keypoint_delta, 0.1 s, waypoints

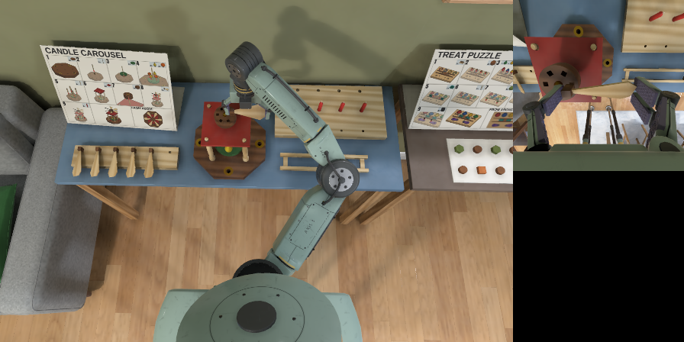R -29 966 531, 1 100 0, 100 -1 -2, 106. Base. Camera 1236, 0 94 33, 100 0 0

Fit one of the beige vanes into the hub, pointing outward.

R501503500507499501490501499 B500499500
